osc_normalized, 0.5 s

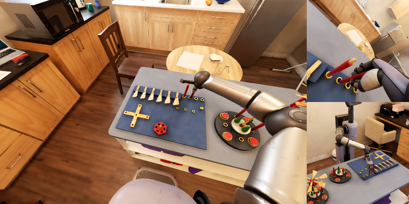R 629 -128 100, 0 0 -100, 96 -29 0, 7, tips 13 28 104, 20 47 105, 6 48 106, -9 35 49. Base. Camera 123 15 607, 58 13 -81, 23 -97 0

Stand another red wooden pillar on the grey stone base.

[-0.457, -0.496, 0.077, 0.001, 0.011, -0.382, 1.00, 0.000, 0.014, -0.006, 0.000, -0.008, -0.003, -0.002, -0.006, -0.004, 0.000, 0.010, -0.014, 0.000, 0.000, 0.000]
